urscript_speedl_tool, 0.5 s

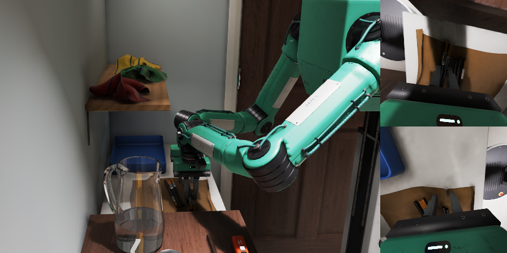R 1 605 1334, 0 100 0, 99 0 10, 31. L 16 594 1186, 0 100 0, -99 0 -11, 16. Base. Camera 618, 1 30 96, 100 -2 0

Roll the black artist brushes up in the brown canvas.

speedl(in_tool([0.000, 0.000, 0.000, 0.00, 0.00, 0.00]), a=5) # right
rq_move(183) # right
speedl(in_tool([0.024, -0.001, -0.002, 0.00, 0.00, 0.00]), a=5) # left
rq_move(227) # left
set_base([0.000, 0.000, 0.000])
